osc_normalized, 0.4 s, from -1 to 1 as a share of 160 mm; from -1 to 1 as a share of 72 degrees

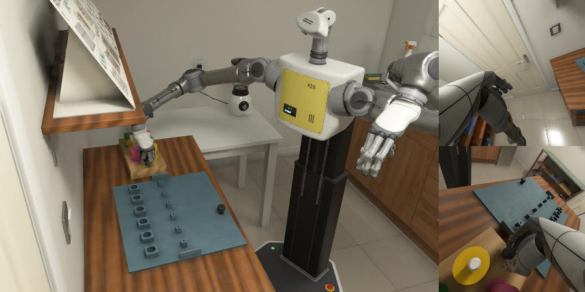R 504 -554 951, -3 -25 -97, 10 96 -25, 26, tips 15 28 134, 26 71 135, 7 71 135, -11 44 65. L 510 483 1426, 0 0 -100, -100 0 0, 104, tips 9 10 133, 25 -112 135, 7 -113 135, -11 -113 131. Base. Camera 1328 793 1901, -60 -63 -49, -73 68 2

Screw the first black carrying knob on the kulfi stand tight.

[0.003, -0.006, -0.002, -0.001, 0.000, -0.658, 0.77, 0.000, 0.000, 0.000, 0.000, 0.000, 0.000, 0.000, 0.000, 0.000, 0.000, 0.009, -0.018, 0.000, 0.000, 0.000, 0.000, 0.000, 0.000, -1.00, 0.000, 0.000, 0.000, 0.000, 0.000, 0.000, 0.000, 0.000, 0.000, 0.000, 0.000, 0.000, 0.000, 0.000, 0.000]
